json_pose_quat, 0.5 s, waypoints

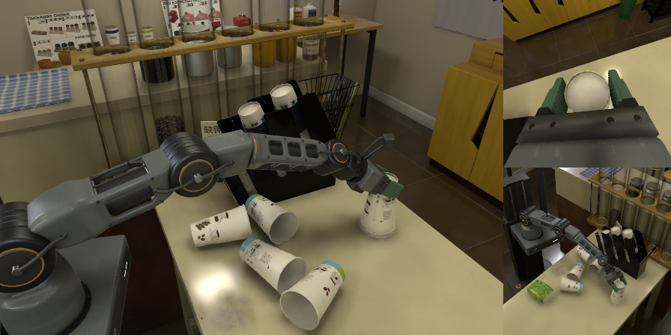R 820 223 993, 85 8 -53, 10 -99 1, 64. Base. Camera 394 -539 1567, 10 84 -54, 99 -14 -3
{"arm": {"position": [0.820, 0.223, 0.993], "rotation": [0.021, -0.873, -0.048, -0.486], "gripper": 0.064}, "base": [0.000, 0.000, 0.000]}

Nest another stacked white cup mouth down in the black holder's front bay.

{"arm": {"position": [0.820, 0.223, 1.008], "rotation": [0.024, -0.870, -0.046, -0.490], "gripper": 0.062}, "base": [0.000, 0.000, 0.001]}
